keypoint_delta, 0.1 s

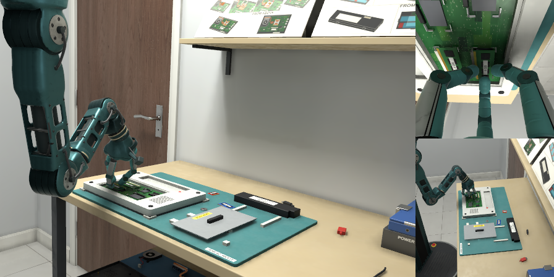R -273 367 1234, -20 96 22, -94 -12 -33, 14, tips 0 -20 153, 18 10 153, -6 3 148. Base. Camera 416, 1 17 98, 100 -5 0

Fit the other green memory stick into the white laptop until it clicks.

R500503500486499495513503505t500509496i487492494m500500500
